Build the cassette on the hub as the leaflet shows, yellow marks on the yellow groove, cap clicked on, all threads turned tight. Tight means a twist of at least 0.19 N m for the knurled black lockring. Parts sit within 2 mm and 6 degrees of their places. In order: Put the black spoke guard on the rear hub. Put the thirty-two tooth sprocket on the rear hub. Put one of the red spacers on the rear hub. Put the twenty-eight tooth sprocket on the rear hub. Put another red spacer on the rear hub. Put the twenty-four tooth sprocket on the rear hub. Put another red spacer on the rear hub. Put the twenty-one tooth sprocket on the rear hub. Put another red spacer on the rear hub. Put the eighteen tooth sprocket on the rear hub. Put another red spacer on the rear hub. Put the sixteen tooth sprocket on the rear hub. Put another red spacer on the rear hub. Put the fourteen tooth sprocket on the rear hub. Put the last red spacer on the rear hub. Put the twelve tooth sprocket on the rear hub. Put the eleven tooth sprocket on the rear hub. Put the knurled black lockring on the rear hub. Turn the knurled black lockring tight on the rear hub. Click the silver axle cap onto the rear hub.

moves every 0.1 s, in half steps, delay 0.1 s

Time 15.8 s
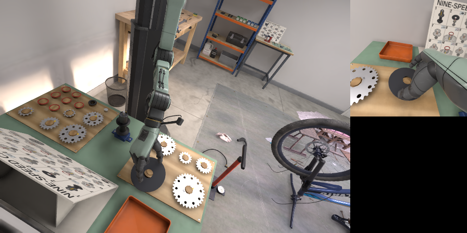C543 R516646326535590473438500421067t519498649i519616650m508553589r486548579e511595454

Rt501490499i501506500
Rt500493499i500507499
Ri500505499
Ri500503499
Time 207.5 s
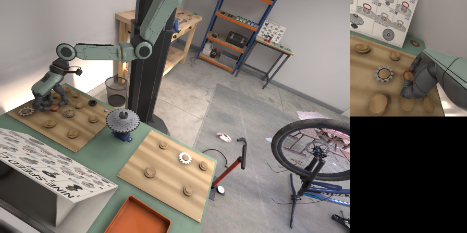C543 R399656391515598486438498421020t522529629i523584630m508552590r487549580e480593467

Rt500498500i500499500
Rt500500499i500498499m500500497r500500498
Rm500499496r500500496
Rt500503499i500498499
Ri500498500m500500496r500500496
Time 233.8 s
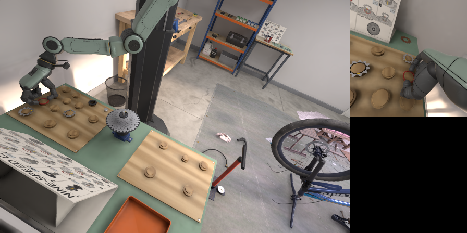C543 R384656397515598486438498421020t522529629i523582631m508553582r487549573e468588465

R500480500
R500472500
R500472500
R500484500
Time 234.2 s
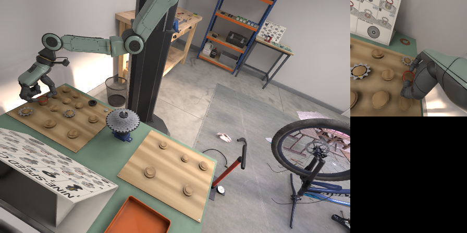C543 R384651397515598486438498421020t522529629i523582631m508553582r487549573e469588466

R500494500
hold
hold
R514484496
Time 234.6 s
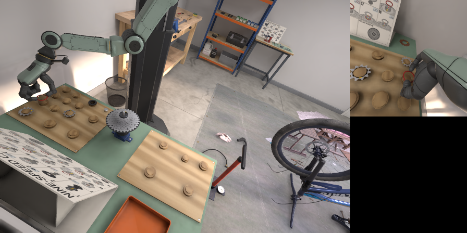C543 R384651397515598486438498421020t522529629i523582631m508553582r487549573e469588466

R532468490
R559464483
R579466476502498499500
R589468473503498497500
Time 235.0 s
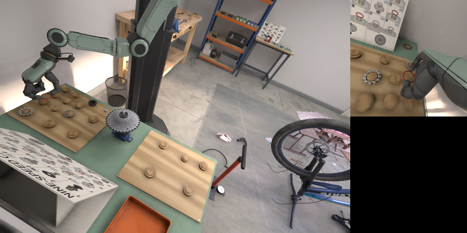C543 R396643394515598487439499421020t522529629i523582631m508553582r487549573e479592467

R591468471503500497500
R591468471503500497500
R591468471
R591470471501500496500m500500499
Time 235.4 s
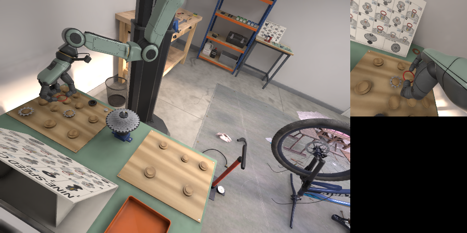C543 R414637388516598489438501421020t522529629i523582631m508553582r487549573e488595469

R591468471501500496500
R591468471501498496500r500500499
R589468471503498497500
R589468471503498497500
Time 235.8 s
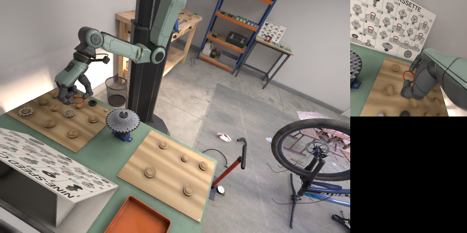C543 R434630382517598490438503421020t522529629i523582631m508553581r487549572e498597471

R591468471502500494500
R590468473
R589468471501498496500
R591468471503498497500
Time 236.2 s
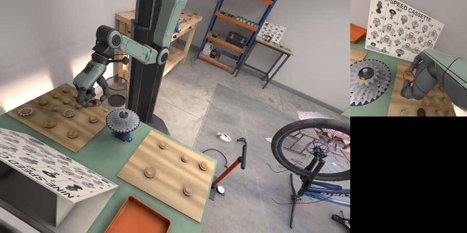C543 R456621375519598491439505421020t522529629i523582631m508553581r487549572e504598473

R590468473
R587470472501500496500
R582476475t500503499i501496499
R559500481501498496500
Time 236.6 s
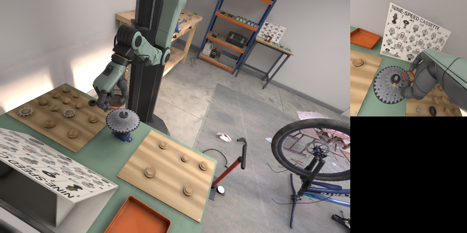C543 R476615370520598493438507422020t522529629i523582631m508553581r487549572e506598471

R534524489
R512532495
R502530501
R499518502500500500500
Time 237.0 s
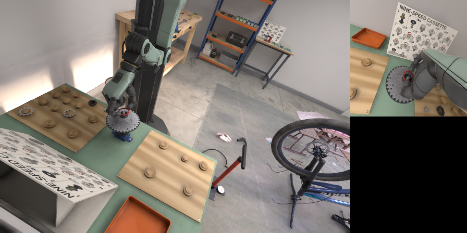C543 R480621368522597493439508421019t522529629i523582631m508553581r487549572e508598473

hold
hold
R499502498503500503500
R499504498505500505500
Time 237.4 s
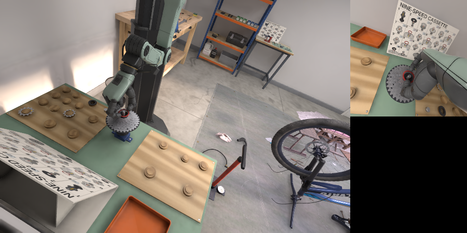C543 R480622368521598494439508421019t522529629i523582631m508553581r487549572e508598473

R499504498
R501504498
R502502501
R503502503
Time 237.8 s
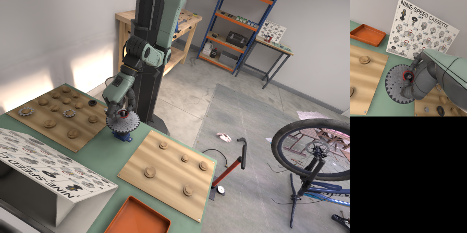C543 R480623368519598496439508421019t522529629i523582631m508553581r487549572e508598473

R503500505
hold
R501500502497500503500
R501502502492500508500
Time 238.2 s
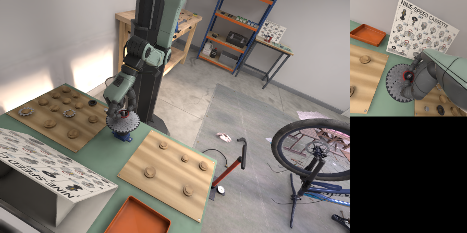C543 R480623369518598495439507421019t522529629i523582631m508553581r487549572e508599474

R501504502489500509500
R501504502490500507500
R500502500
R501504498
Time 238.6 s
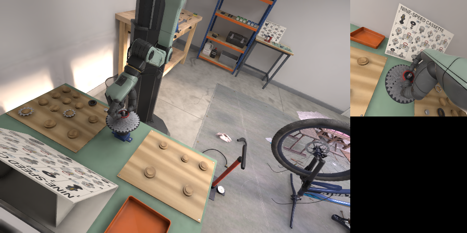C543 R480623369513598488439498421019t522529629i523582631m508553581r487549572e510599479

hold
hold
hold
hold
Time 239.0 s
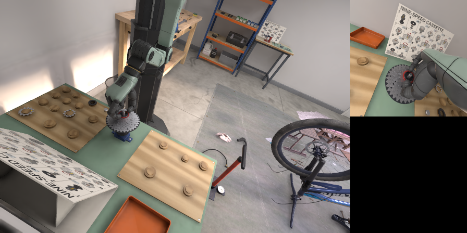C543 R480624368513598488439499421019t522529629i523582631m508553581r487549572e510599479

R500504500
hold
hold
hold
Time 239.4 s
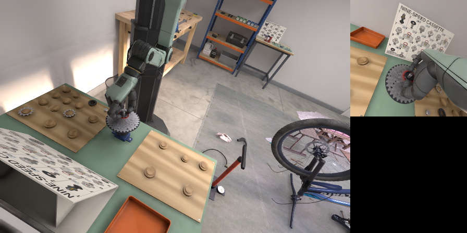C543 R480624368513598488439499421019t522529629i523582631m508553581r487549572e510599480

Rt500501499i500498499r500500501
Rt499500500i500499500r500500501
Rt500499500i500501500r500500499
Rr500500499
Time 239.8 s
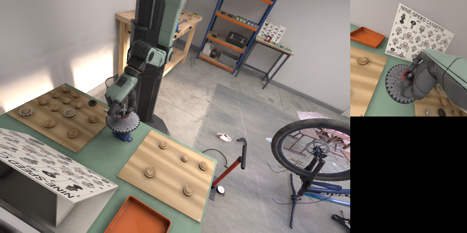C543 R480624368513598488439499421020t522529629i523582631m508553581r487549573e510599480

Rt500498500i500502500
Rt500498500i500502500
Rt500495500i499506500m500500502r500500503
Rm500500505r500499505
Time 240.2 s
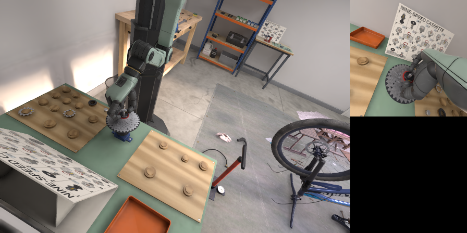C543 R480624368513598488439499421023t522527629i523584631m508553581r487549572e510599479

Ri499504499m500500506r500499506
Ri500501499m500500505r500499505
Rm500500503r500500503
Rt500501500m500500502
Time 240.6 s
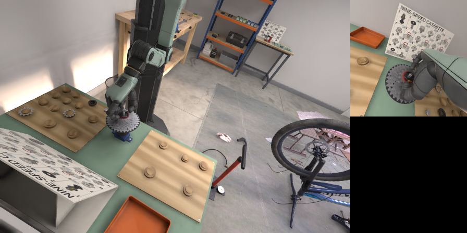C543 R480624368513598488439499421029t522523629i522589630m508553588r487548578e510599479

hold
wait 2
R498476499t499497503i499503503
R489454501499502502500
R457456505501508502500
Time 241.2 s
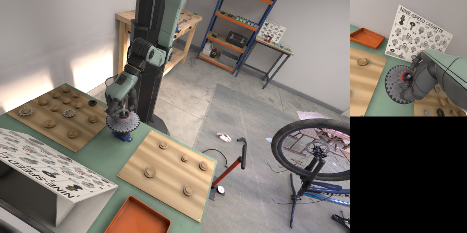C543 R479619368512598488438498422031t521522631i522591633m508553589r487548579e509599478

R423476508506514502500
R402496508505518504500
R396512508505520504500
R397524511505520504500
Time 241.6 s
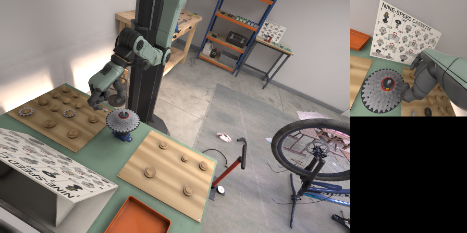C543 R460617370510599490429500430032t521521632i521592633m508553589r487548579e505598471

R399532511507520506500
R402534510507520506500
R402536510505520505500
R400536509505520505500
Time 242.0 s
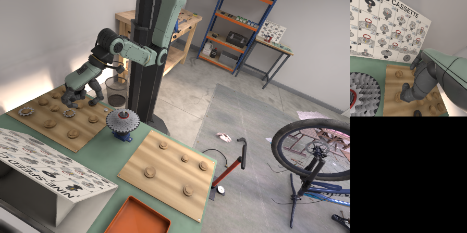C543 R437625373506600493419501441032t521521632i521592633m508553589r487548579e500597466

R400536509505520505500
R400536509505520505500
R400536509505522505500
R400536509504522507500
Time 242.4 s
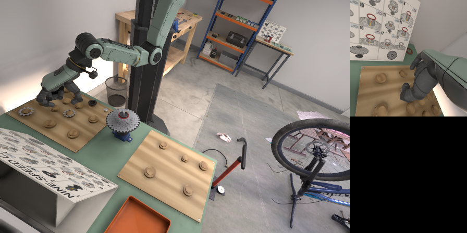C543 R415633375503600496411501455032t521521632i521592633m508553589r487548579e491594460

R400536509504520507500
R402536510505520505500
R402536510505520505500
R402536508505520505500
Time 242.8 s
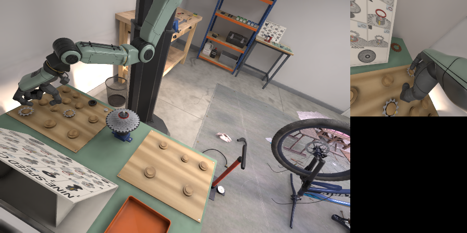C543 R392641377500600500405500469032t521521632i521592633m508553589r487548579e480589452

R409536508505518505500
R434538505505512505500
R464538502503508505500
R487524503
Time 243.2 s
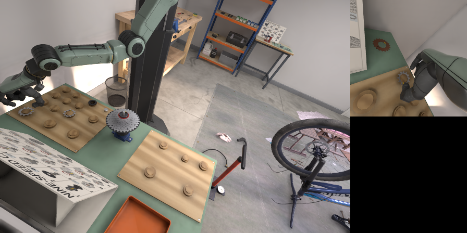C543 R378648378499600503402499478032t521521632i521592633m508553589r487548579e471583446

R498506499
hold
hold
hold
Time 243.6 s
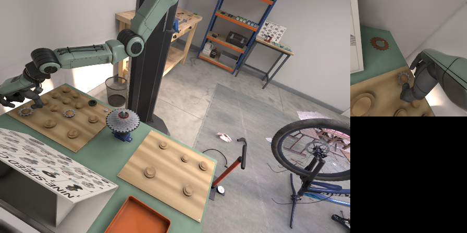C543 R377650379497600503402498479032t521521632i521592633m508553589r487548579e470582445

hold
R502514501498498499500
R501528502
R501530504
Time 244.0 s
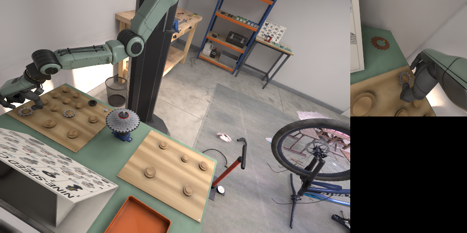C543 R377653379498600503402498478032t521521632i521592633m508553589r487548579e470582446

R500520500
R500512500500498500500
hold
hold
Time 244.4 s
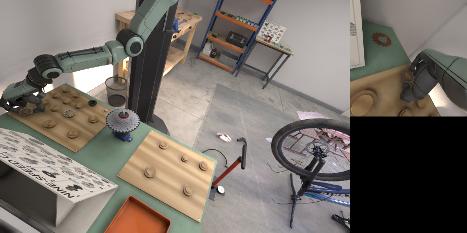C543 R377656379498600503403498477032t521521632i521592633m508553589r487548579e469582445

hold
Rt501502497i501498497
Rt501505496i501495497
Rt501505497i501495498
Ri500496500
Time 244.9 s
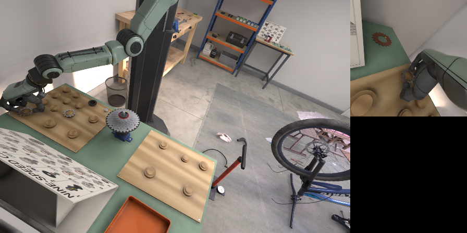C543 R377656379498600503403498477027t522525629i522588630m508553589r487548579e469582445

Rt500498502i500499500
Rt499499501i500498499m500500498r500500498
Rm500500496r500500497
Rt500503498i500496499r500500496
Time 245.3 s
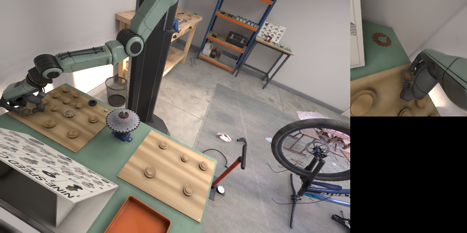C543 R377656379498600503403498477028t522523630i522587630m508553588r487549578e469582445

Rm500500496
Rr500501497
Rm500500498
hold
hold
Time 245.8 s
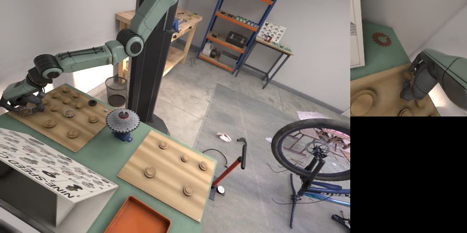C543 R377656379498600503403498477027t522525629i522588631m508553583r487549574e469582445

R500490500
R500480500
R500472500
R500472500
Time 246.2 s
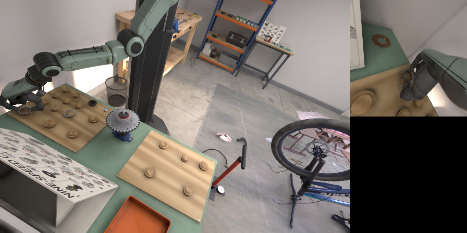C543 R377653379497600502403498477027t522525629i522588631m508553583r487550573e470582446

R500482500
hold
hold
R515484498500498500500
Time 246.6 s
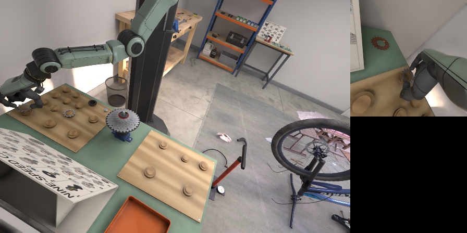C543 R377650379498600503403498477027t522525629i522588631m508553583r487550573e470583446

R534466497500494500500
R560464494502488499500
R579466491503484497500
R590468490501482496500
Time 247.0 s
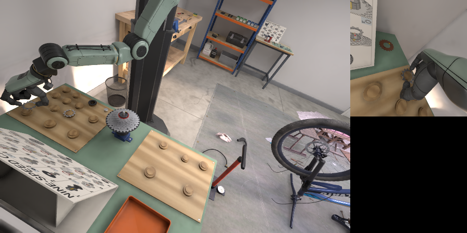C543 R389643378498600503405499469027t522525629i522588631m508553583r487550573e478588450

R593468488501482496500
R594470491503482497500
R594470491503482497500
R594468489502482494500
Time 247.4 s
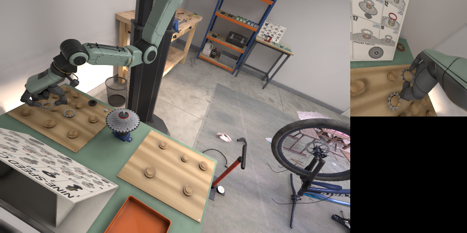C543 R410636376498600504410500457027t522525629i522588631m508553583r487550573e489593456

R594468489502482494500
R594468489503480497500
R594468489503480497500
R593468488502482494500
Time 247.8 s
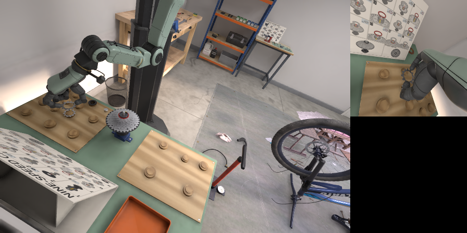C543 R430628373499600505417502444027t522525629i522588631m508553583r487550573e497595461

R593470488502482494500
R594470491504480495500
R594468491503480497500
R594468489501482496500
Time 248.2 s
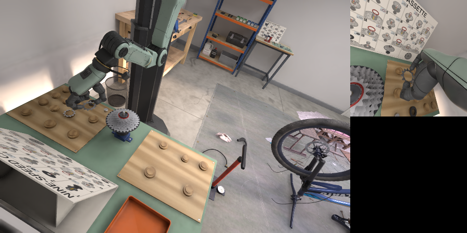C543 R451621371500600506426505433027t522525629i522588631m508553583r487550573e502597463

R594470489502482494500
R594472489504482495500
R593480488503482497500
R578498488501484496500
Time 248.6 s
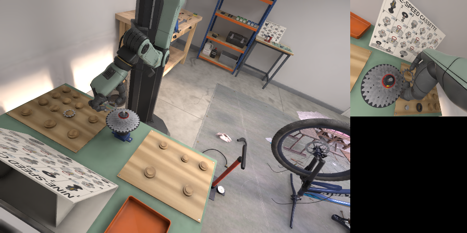C543 R472615369501600508436507424027t522525629i522588631m508553583r487550573e506597464

R558516493501488496500
R532528496
R511530499
R500518500
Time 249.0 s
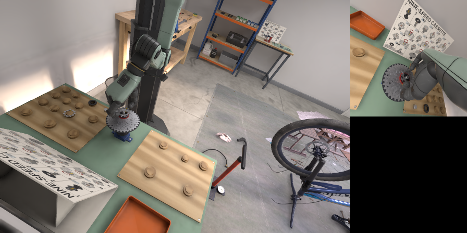C543 R480620368502600509440508421027t522525629i522588631m508553583r487550573e508598466

hold
hold
R499502502499498498500
R499506504499496498500
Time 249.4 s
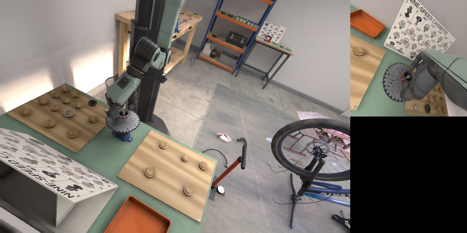C543 R480621368502600508440508420027t522525629i522588631m508553583r487550573e508598467

R499506502500496500500
R500506500
R502504501
R503502503
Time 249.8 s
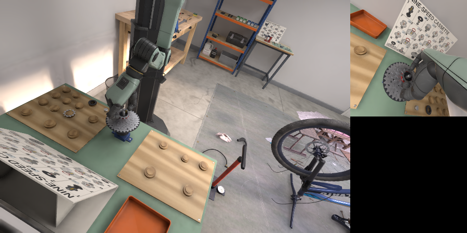C543 R480622369503600508442508419027t522525629i522588631m508553583r487550573e508598468

R503500505
R503500505498500499500
R503502503495500503500
R503502503492500508500
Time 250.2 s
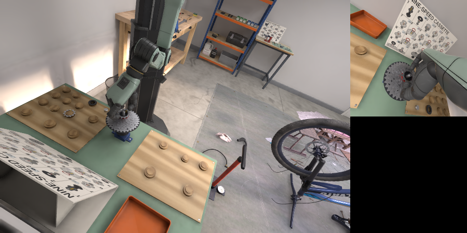C543 R480623369503600507442507419026t522525629i522588631m508553583r487550573e508598469

R503502503489500509500
R503502503490500507500
R502502501
R500504500498500501500
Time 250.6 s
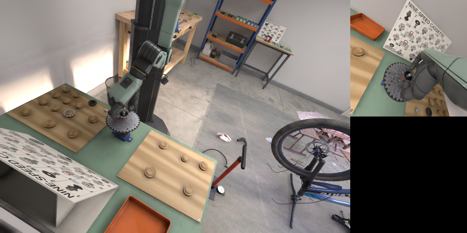C543 R480623369497600500441498419026t522526628i522589631m508553583r487550573e509599474

hold
hold
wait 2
R502502501
hold
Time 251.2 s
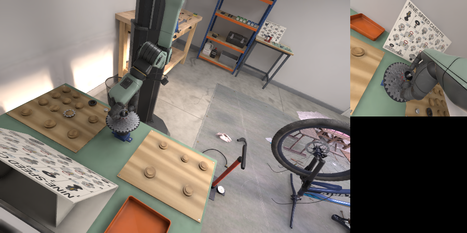C543 R480624369496600500441498419026t522525629i522588631m508553583r487550573e510599475

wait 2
Rt500501500i501497499
Rt500499500i500499500
Ri500501500
Rt500499500
R500500500t500499500i500502500
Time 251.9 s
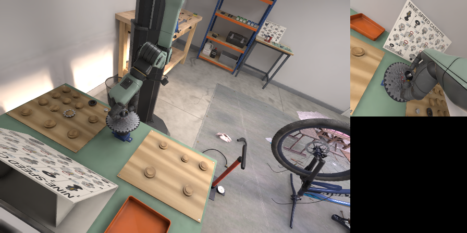C543 R480624369497600500441498419027t522525629i522589631m508553583r487550573e510599475

Rt500498500
Rt498495506i498505505m500500502r500499502
Rt497496506m500500504r500499504
Ri499502504m500500505r500499505
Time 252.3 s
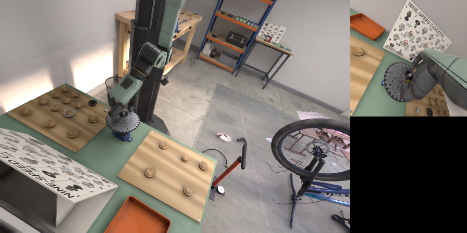C543 R480624369497600500441498419031t522522630i521591632m508553583r487549574e510599475

R500500500t500499502m500500504r500500504
hold
hold
Rm500500501
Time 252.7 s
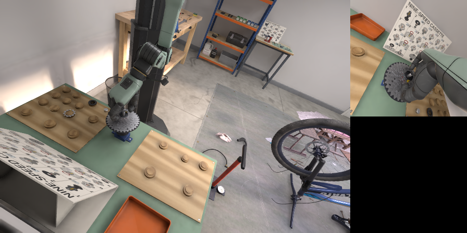C543 R480624369496600500441498419035t520519635i520594636m508553589r487549579e510599475

Rt500499500
hold
R498490501t501503495i501497495
R491466502500498500500t501507499i501493499m500500499r500500499
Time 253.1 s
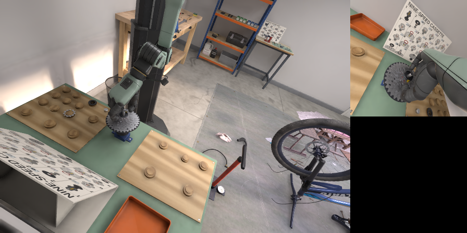C543 R480623369496600500441498419034t520520634i521593635m508553589r487549579e510599475

R469462508500494500500t501514497i502486497m500500496r500500496
R433482519501490498500t501500499i500501500m500500501r500500501
R408504524501486498500t500501499i500499498m500500499r499500500
R401520526500486500500t501497497i500504497m500500502r500500503
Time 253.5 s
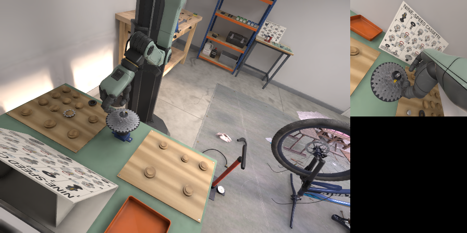C543 R470618372497600500446498416023t522527631i522586633m508553588r487548578e508598474

R404536525500486500500t500496498i500503498m500500501
R410546525500486500500
R413550523500486500500
R413552523500486500500
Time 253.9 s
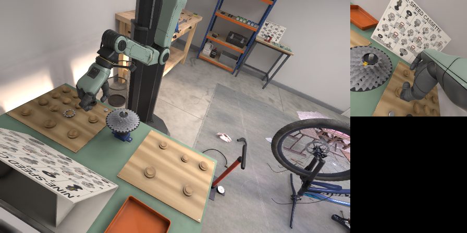C543 R446628378499600500458499409030t522522629i522590631m508553590r487549580e503598473

R414554524500486500500
R414554524499486502500
R415552522499486502500
R417552523500486500500
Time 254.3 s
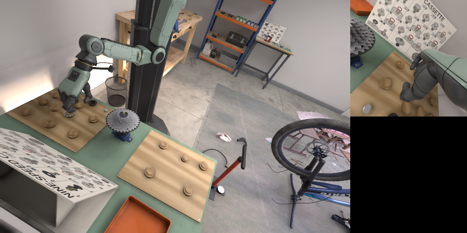C543 R427640383499600499469499405030t522522629i522590631m508553590r487549580e496597470

R434550519500490500500
R459546512499494502500
R481534507
R495514503
